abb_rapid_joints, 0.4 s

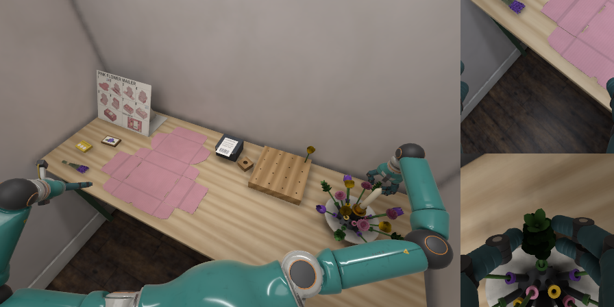R joints 131 123 -102 76 96 -90 127, 358 -708 126, 7 -11 -99, -85 -53 0, 27, tips 0 -22 146, 12 20 147, -12 25 146. L joints 36 97 41 114 -99 107 -63, 457 465 301, 60 23 -77, 7 -97 -23, 126, tips 0 75 145, 12 -74 147, -12 -74 147. Torso joints 369. Base. Camera 0 -37 898, 64 -9 -76, -16 -99 -2
T_ROB_R: MoveAbsJ [130.5,123.2,-101.5,75.7,95.9,-90.5,126.9], vmax, fine, tool0;
T_ROB_R: g_MoveTo 27.1;
T_ROB_R: Set_thumb [0.0,-21.7,145.6];
T_ROB_R: Set_index [11.5,20.5,146.5];
T_ROB_R: Set_middle [-11.5,24.6,145.9];
T_ROB_L: MoveAbsJ [36.2,96.8,40.6,114.3,-99.2,107.4,-62.9], vmax, fine, tool0;
T_ROB_L: g_MoveTo 126.1;
T_ROB_L: Set_thumb [0.0,75.1,145.5];
T_ROB_L: Set_index [11.5,-74.1,146.5];
T_ROB_L: Set_middle [-11.5,-74.1,146.5];
Set_torso [368.5];
Set_base [0.0,0.0,0.0];

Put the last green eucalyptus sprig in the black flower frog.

T_ROB_R: MoveAbsJ [130.5,123.1,-101.2,75.6,95.8,-90.8,126.8], vmax, fine, tool0;
T_ROB_R: g_MoveTo 29.4;
T_ROB_R: Set_thumb [0.0,-23.2,145.6];
T_ROB_R: Set_index [11.5,22.0,146.6];
T_ROB_R: Set_middle [-11.5,26.6,145.9];
